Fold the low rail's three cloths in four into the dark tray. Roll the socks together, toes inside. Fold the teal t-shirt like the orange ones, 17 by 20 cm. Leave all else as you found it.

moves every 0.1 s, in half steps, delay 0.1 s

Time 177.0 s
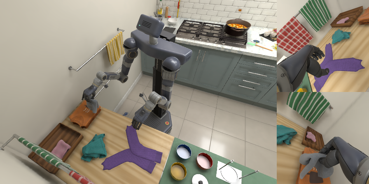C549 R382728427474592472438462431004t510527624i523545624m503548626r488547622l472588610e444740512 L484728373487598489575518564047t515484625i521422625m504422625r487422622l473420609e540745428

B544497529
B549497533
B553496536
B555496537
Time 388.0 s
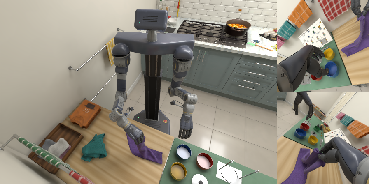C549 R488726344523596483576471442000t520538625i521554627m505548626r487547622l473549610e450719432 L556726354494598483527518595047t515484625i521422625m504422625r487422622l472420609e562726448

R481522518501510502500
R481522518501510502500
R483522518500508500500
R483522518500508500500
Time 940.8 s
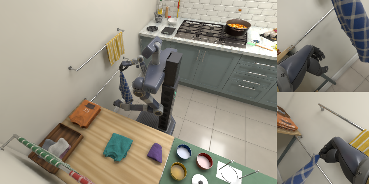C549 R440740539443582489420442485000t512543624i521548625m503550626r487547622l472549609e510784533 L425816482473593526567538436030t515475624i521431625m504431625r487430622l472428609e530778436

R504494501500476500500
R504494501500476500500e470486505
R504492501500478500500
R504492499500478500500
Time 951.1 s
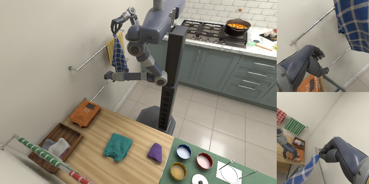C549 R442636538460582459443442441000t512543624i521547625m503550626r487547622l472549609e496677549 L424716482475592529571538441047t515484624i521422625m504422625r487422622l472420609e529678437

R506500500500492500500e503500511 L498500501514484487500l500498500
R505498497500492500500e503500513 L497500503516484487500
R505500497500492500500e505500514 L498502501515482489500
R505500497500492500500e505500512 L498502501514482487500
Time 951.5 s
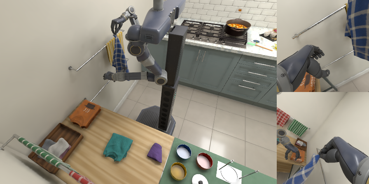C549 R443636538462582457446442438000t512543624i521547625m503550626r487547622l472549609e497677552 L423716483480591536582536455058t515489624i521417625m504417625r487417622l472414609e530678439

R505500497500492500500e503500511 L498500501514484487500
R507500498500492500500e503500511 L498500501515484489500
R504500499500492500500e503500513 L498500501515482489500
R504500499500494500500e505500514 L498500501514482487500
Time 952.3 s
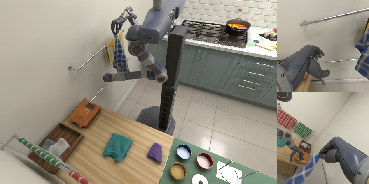C549 R444637537467582453453443433000t512543624i521547625m503550626r487547622l472549609e499676558 L422717485485585551596526486058t515490624i521417625m504417625r487417622l472414609e531677445

R507500498500492500500e503498511 L498502501514484487500
R505500497500492500500e505498512 L498502500513484489500e498502501
R505500497500492500500e505498514 L498502500515484489500e499502498
R505500497500494500500e503498511 L498502501516484487500e499502498
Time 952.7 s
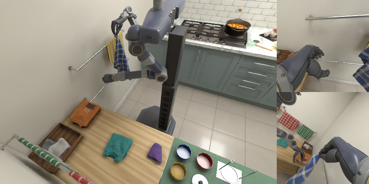C549 R445638537470582451457443430000t512543624i521547625m503550626r487547622l472549609e500676560 L421718486485580558599517502058t515490624i521417625m504417625r487417622l472414609e531677446

R505500497500494502500e503498511 L498500501514482487500
R505500497500492500500e503498511 L498502501513482489500e499500504
R506500500500492500500e503496513 L498502501513484489500e497502495
R505502497500492500500e503496513 L498502501513486489500e495504495
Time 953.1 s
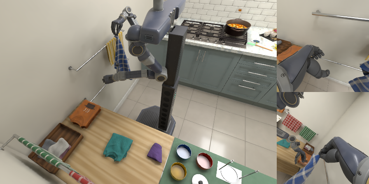C549 R445638537473582449461442428000t512543624i521547625m503551626r487547622l472549609e501676563 L420718487484574565598507516058t515490624i521417625m504417625r487417622l472414609e531677447

R505502495500490500500e503496513 L497504503512500493500
R507502496500486500500e501494513 L494506507511516497500
R507502496500486500500 L494506507511522499500
R505502495500486500500e498494514 L492506506510522501500
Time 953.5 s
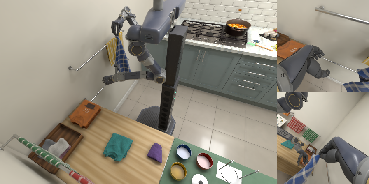C549 R447639536477582447467442425000t512543624i521547625m503551626r487547622l472549609e501675565 L419719488489569572599499517058t515490624i521417625m504417625r487417622l472414609e527679443

R505500495500486500500 L494506507508522500500
R507500498500486502500e500492515 L494506509509522498500
R507502498500484500500 L494506509511522499500
R507502498500486500500e498492514 L494506507510522501500
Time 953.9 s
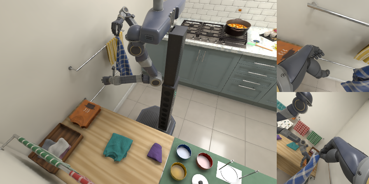C549 R448639535483582445476442422000t511543624i521547624m503551626r487547622l472549609e501674568 L417720490502563578600498499058t515490624i521417625m504417625r487417622l472414609e520683441

R507502496500486500500 L494506509510522501500
R507502496500486500500e500492515 L492506508508522500500
R507502496500486500500 L492506508509522498500
R507502496500486500500e498490514 L494506509511522499500
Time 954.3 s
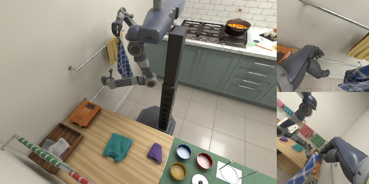C549 R449640535489582443484442420000t511543624i521547624m503551627r487547622l472549609e501672571 L416722493516557581598498482058t515490624i521417625m504417625r487417622l472414609e510687442

R507502496502484500500 L494508509510522501500
R507502498500486500500e497490514 L494506507508522500500
L497502503
L500500500502504500500
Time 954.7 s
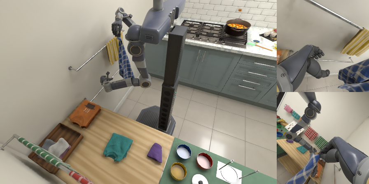C549 R450641534496582443493442418000t511543624i521547624m503551627r487547622l472549609e500670574 L415723495530551581594500465058t515490624i521417625m504417625r487417622l472414609e500689444

hold
hold
hold
hold
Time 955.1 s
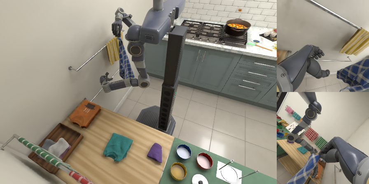C549 R450641534496582442493442419000t511543624i521547624m503551627r487547622l472549609e501670574 L414723495531550581593500464058t515490624i521417625m504417625r487417622l472414609e498689444

L502500500
L504500499
hold
hold
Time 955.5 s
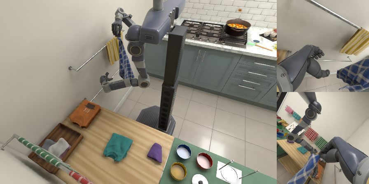C549 R450641534496582442493442419000t511543624i521547624m503551627r487547622l472549609e501670574 L415723495531550581593500464058t515490624i521417625m504417625r487417622l472414609e499689444

hold
hold
hold
hold
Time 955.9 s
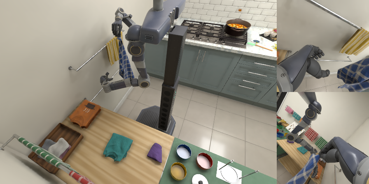C549 R450641534496582442493442419000t511543624i521547624m503551627r487547622l472549609e501670574 L415723495531550581593500464058t515490624i521417625m504417625r487417622l472414609e499689444

hold
hold
hold
hold
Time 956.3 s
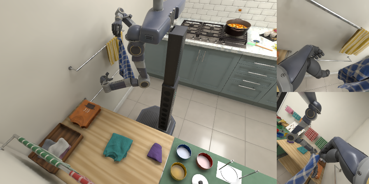C549 R450641534496582442493442419000t511543624i521547624m503551627r487547622l472549609e501670574 L415723495531550581593500464058t515490624i521417625m504417625r487417622l472414609e499689444

hold
hold
hold
hold
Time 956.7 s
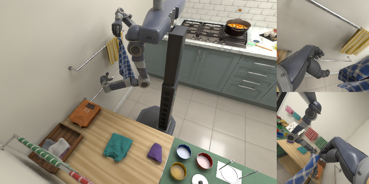C549 R450641534496582442493442419000t511543624i521547624m503551627r487547622l472549609e501670574 L415723495531550581593500464058t515490624i521417625m504417625r487417622l472414609e499689444

hold
L511490505500502498500t500491500i500509500m500508500r500508500l500508500
L522482510502502499500t500496500i500502500m500501500r500506500l500506500
L526480511502504499500t500487499i500506500m500503500r500505500l500506500
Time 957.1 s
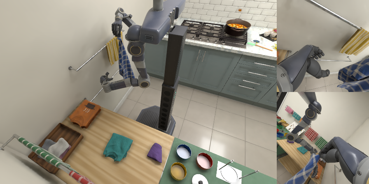C549 R450641534496582442493442419000t511543624i521547624m503551627r487547622l472549609e501670574 L415723495532550581593500463054t515488624i521419625m504419625r487419622l472417609e499689444

L524480510504504499500t500496500i500505500m500505500r500505500l500504500
L525480508504504499500t500497500i500505500m500505500l500504500
L525478508504504499500t500499500i500503500m500505500l500503500
L524478510502504499500t500494500i500503500m500501500
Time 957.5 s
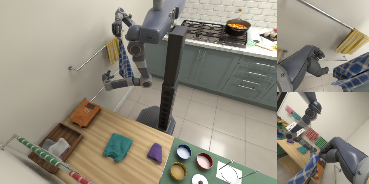C549 R450641534496582442493442419000t511543624i521547624m503551627r487547622l472549609e501670574 L421718498535547581592500461039t515479624i521426625m504425625r487426622l473424609e503688443

L526480511503504497500t501483496i500509498m500504499
L526480511505504497500t500497500i500503500m500502500
L524480510504504499500t499506501i500497500
L524480510504504499500t499510502i500495501
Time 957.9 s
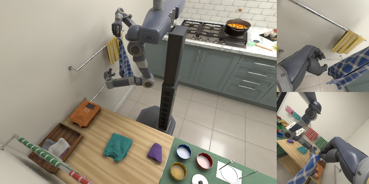C549 R450641534496582442493442419000t511543624i521547624m503551627r487547622l472549609e501670574 L426714500538544581591499458023t516469622i521433624m504428625r487427622l473425609e507688442

L522482510
L515488506
hold
hold
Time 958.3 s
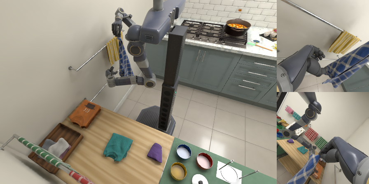C549 R450641534496582442493442419000t511543624i521547624m503551627r487547622l472549609e501670574 L430710502539543581590500456035t515478624i521428625m504428625r487427622l473425609e510687442

hold
hold
hold
hold
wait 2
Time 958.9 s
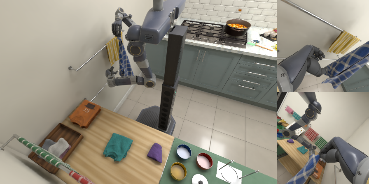C549 R450641534496582442493442419000t511543624i521547624m503551627r487547622l472549609e500670574 L430710502540543581590500456035t515478624i521428625m504428625r487427622l473425609e510687442

hold
hold
hold
hold
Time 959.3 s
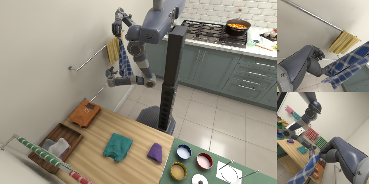C549 R450641534496582442493442419000t511543624i521547624m503551627r487547622l472549609e501670574 L430710502540543581590500456035t515478624i521428625m504428625r487427622l473425609e510687442

hold
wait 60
L510502502
L517504504
L519506505
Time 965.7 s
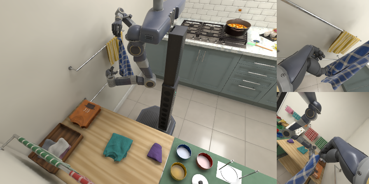C549 R450641534496582442493442419000t511543624i521547624m503551627r487547622l472549609e501670574 L431710503540543581590500456035t515478624i521428625m504428625r487427622l473425609e511687441

L517506506
L517506506
L519506505
L519506505
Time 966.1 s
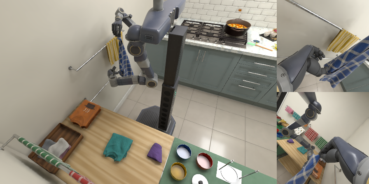C549 R450641534496582442493442419000t511543624i521547624m503551627r487547622l472549609e501670574 L435712504540543581590500456035t515478624i521428625m504428625r487427622l473425609e514686441

L519504507
L515502508
L508502508
L508502510
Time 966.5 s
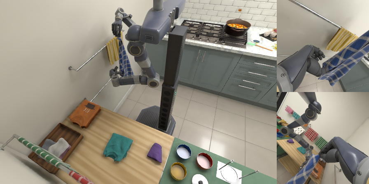C549 R450641534496582442493442419000t511543624i521547624m503551627r487547622l472549609e500670574 L438713506539543581590500456035t515478624i521428625m504428625r487427622l473425609e517685440

L508502510
L506500510
L508500510
L508500510
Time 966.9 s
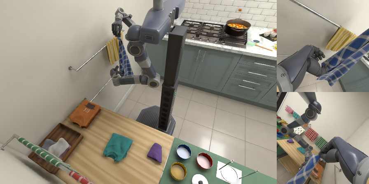C549 R450641534496582442493442419000t511543624i521547624m503551627r487547622l472549609e500670574 L439713509540543581590500456035t515478624i521428625m504428625r487427622l473425609e517684439

L508500510
L508500510
L506500510
L506500510
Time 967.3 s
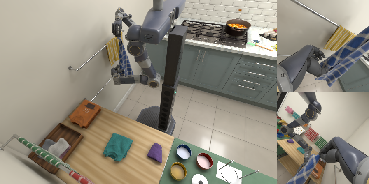C549 R450641534496582442493442419000t511543624i521547624m503551627r487547622l472549609e500670574 L441714511540543581590500456035t515478624i521428625m504428625r487427622l473425609e518684439

L508502510
L508502508
L508500508
L508500510
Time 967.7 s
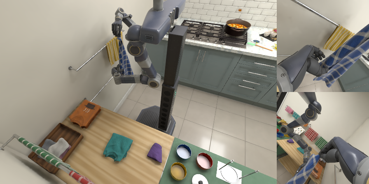C549 R450641534496582442493442419000t511543624i521547624m503551627r487547622l472549609e500670574 L442714514540543581590500456035t515478624i521428625m504428625r487427622l473425609e518684438

L508500510
L508500510
L506500508
L505500505
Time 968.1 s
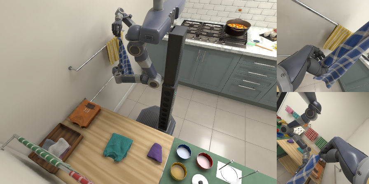C549 R450641534496582442493442419000t511543624i521547624m503551627r487547622l472549609e500670574 L443714516540543581590500456035t515478624i521428625m504428625r487427622l473425609e518684438

hold
hold
hold
hold
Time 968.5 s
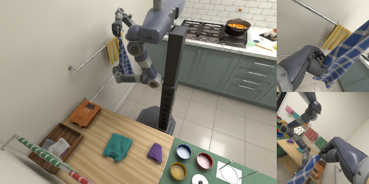C549 R450641534496582442493442419000t511543624i521547624m503551627r487547622l472549609e500670574 L443714517540543581590500456035t515478624i521428625m504428625r487427622l473425609e518684437

hold
hold
hold
hold
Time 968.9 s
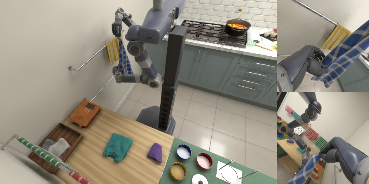C549 R450641534496582442493442419000t511543624i521547624m503551627r487547622l472549609e500670574 L443714517540543581590500456035t515478624i521428625m504428625r487427622l473425609e518684437

hold
hold
hold
hold
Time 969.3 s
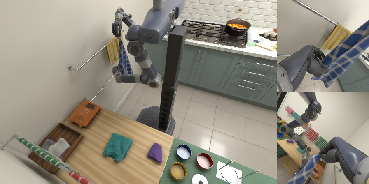C549 R450641534496582442493442419000t511543624i521547624m503551627r487547622l472549609e500670574 L443714517540543581590500456035t515478624i521428625m504428625r487427622l473425609e518684437

hold
hold
hold
hold
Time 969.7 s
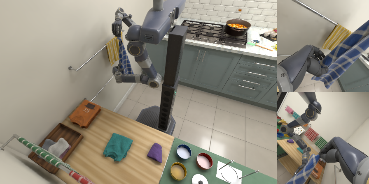C549 R450641534496582442493442419000t511543624i521547624m503551627r487547622l472549609e500670574 L443714517540543581590500456035t515478624i521428625m504428625r487427622l473425609e518684437

hold
hold
hold
hold
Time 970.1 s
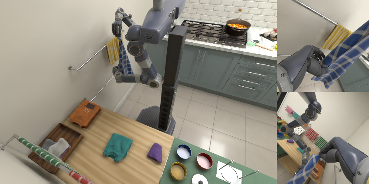C549 R450641534496582442493442419000t511543624i521547624m503551627r487547622l472549609e500670574 L443714517540543581590500456035t515478624i521428625m504428625r487427622l473425609e518684437

hold
L500500498t500498500i500501500m500501500r500502500l500501500
L498500500t500495500i500505500m500505500r500505500l500505500
L496498499t500495500r500505500
